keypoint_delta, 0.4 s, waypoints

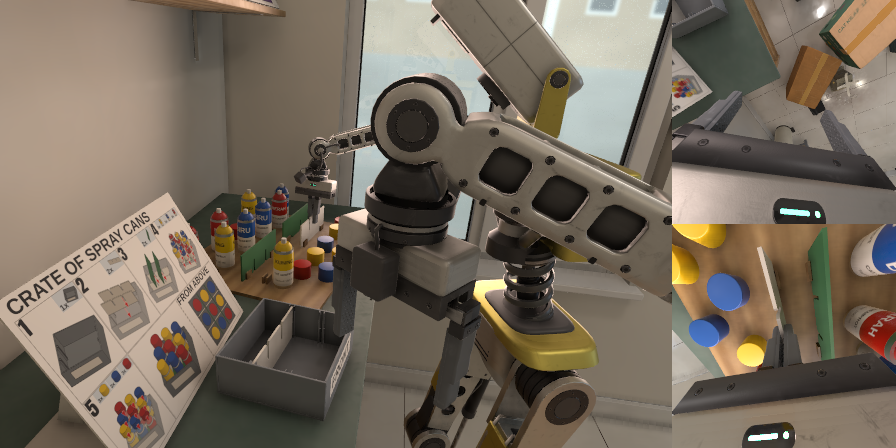R -41 498 1234, -5 99 -12, -94 0 33, 3. L 64 258 327, 0 100 0, 68 0 -73, 110. Base. Camera 566, 2 38 92, 100 -6 0

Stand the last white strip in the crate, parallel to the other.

R508449463497499501505499498 L500500500 B500500500
